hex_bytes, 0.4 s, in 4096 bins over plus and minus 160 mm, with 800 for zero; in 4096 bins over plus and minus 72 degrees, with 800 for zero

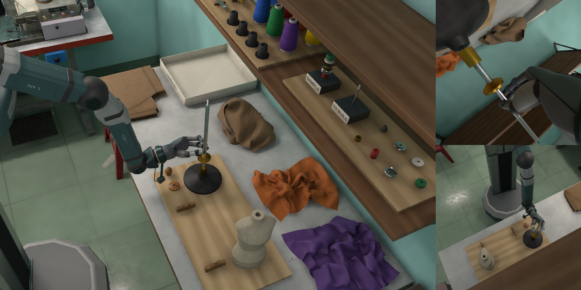R 26 1141 1039, 89 -30 -33, 34 -1 94, 8, tips 15 34 124, 22 57 126, 4 57 125. Camera 1317, 5 73 68, 100 -7 0

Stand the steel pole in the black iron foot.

7F98067FA8008008000007F25717FE8109FE800818A32817
